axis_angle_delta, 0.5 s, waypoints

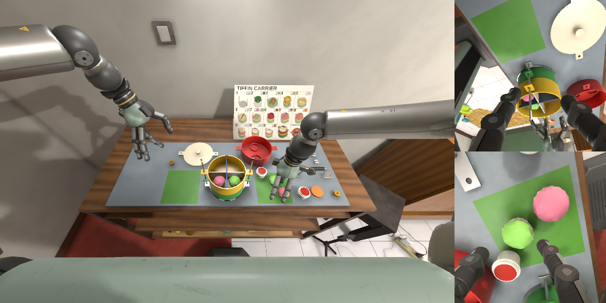R 447 -223 93, 4 5 -100, -97 26 -2, 55, tips 0 -57 145, 23 93 137, 0 15 156, -23 93 137. L 509 236 282, -10 -36 -93, 90 -42 6, 45, tips 0 44 145, 23 -92 137, 0 -18 157, -23 -92 137. Base. Head 0 52. Camera 130 0 693, 61 0 -79, 0 -100 0

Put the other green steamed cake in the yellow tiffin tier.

right position: 0.5 -0.2 -5.0; gripper: 5.6; thumb: 0.0 0.0 0.0; index: 0.0 0.0 0.0; middle: 0.0 0.1 0.0
left position: 0.0 0.0 0.0; thumb: 0.0 0.0 0.0; index: 0.0 0.0 0.0; middle: 0.0 0.0 0.0; ring: 0.0 0.0 0.1
base: 0.0 0.0 0.0
head: 0.1 0.0
